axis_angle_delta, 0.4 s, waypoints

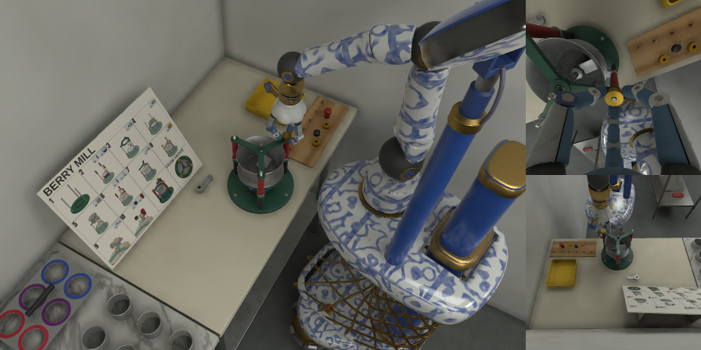R 359 89 190, 2 0 -100, -66 -75 -1, 26, tips 0 -20 147, 18 12 147, -17 11 147. Base. Camera -158 788 1222, 38 -44 -82, -75 -66 1

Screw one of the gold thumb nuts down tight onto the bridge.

position: -0.1 0.0 0.0; rotation: 0.00 -0.01 1.00 50.8; gripper: 3.5; thumb: 0.0 -0.6 0.0; index: 0.4 0.1 -0.1; middle: -0.4 0.2 0.0
base: 0.0 0.0 0.0
